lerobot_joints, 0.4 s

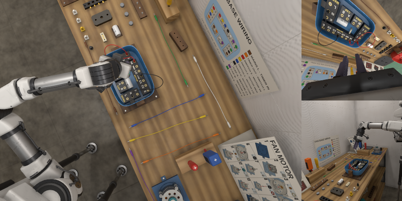R joints -73 109 77 115 -91 -80 -61, 742 110 1107, 41 10 -91, -26 97 -1, 23. Torso joints 671. Base. Camera 621 -109 1943, 8 5 -100, 58 -82 0
{"j1.pos": -73.2, "j2.pos": 108.8, "j3.pos": 77.1, "j4.pos": 114.6, "j5.pos": -91.0, "j6.pos": -80.1, "j7.pos": -60.6, "grip.pos": 21, "t1.pos": 671.2, "forward.pos": 0.0, "left.pos": 0.0, "turn_left.pos": 0.0}

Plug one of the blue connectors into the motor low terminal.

{"j1.pos": -67.1, "j2.pos": 107.8, "j3.pos": 70.9, "j4.pos": 108.9, "j5.pos": -106.7, "j6.pos": -95.2, "j7.pos": -51.3, "grip.pos": 21, "t1.pos": 673.0, "forward.pos": 0.1, "left.pos": 0.2, "turn_left.pos": 0.0}
